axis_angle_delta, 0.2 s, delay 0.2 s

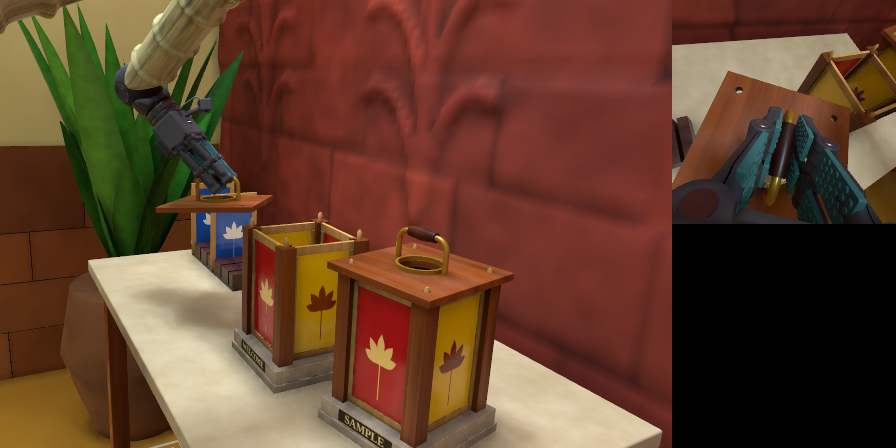R 602 143 1036, 53 -46 -71, -60 -80 7, 15. Base. Camera 223 -915 1233, 50 83 -24, 86 -51 5

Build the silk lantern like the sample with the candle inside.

position: 2.5 -7.3 4.1; rotation: -0.01 -0.01 -1.00 17.1; gripper: 0.0
base: 0.0 0.0 0.0
